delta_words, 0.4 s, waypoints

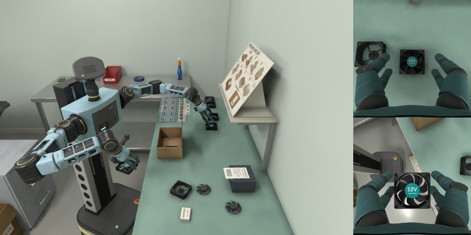R -256 754 907, 21 88 42, 89 0 -45, 76, tips 19 -46 131, 19 46 131, -19 46 132, -19 -46 132. L 207 818 1439, 57 82 -3, -5 0 -100, 89, tips 19 53 132, 19 -52 132, -19 -53 132, -19 52 131. Base. Camera 1698, -1 49 87, 100 3 0

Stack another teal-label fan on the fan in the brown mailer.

R right 0 close 1t500500500i500500500m500487500r500514500 L right 27 down 54 tipaway 0 open 3t500501500i500498500m500498500r500502500 B500500500
